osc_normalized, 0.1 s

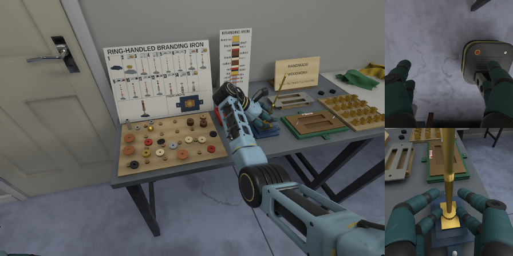R 566 -411 847, -11 -84 -54, -99 13 0, 26, tips 19 -21 131, 19 21 131, -19 19 133, -19 -18 133. L 251 370 788, 0 0 -100, 0 -100 0, 112, tips 19 66 131, 19 -66 131, -19 -66 131, -19 66 131. Base. Head -12 45. Camera 133 -16 1302, 69 -15 -71, -21 -98 0

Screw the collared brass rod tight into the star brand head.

[0.001, 0.002, 0.005, 0.001, 0.005, 0.023, 0.48, 0.000, -0.016, 0.000, 0.000, 0.015, 0.000, 0.000, 0.020, 0.004, 0.000, -0.017, 0.003, 0.000, 0.000, 0.000, 0.000, 0.000, 0.000, -1.00, 0.000, 0.000, 0.000, 0.000, 0.000, 0.000, 0.000, 0.000, 0.000, 0.000, 0.000, 0.000, 0.000, 0.000, 0.000, 0.000, 0.000]
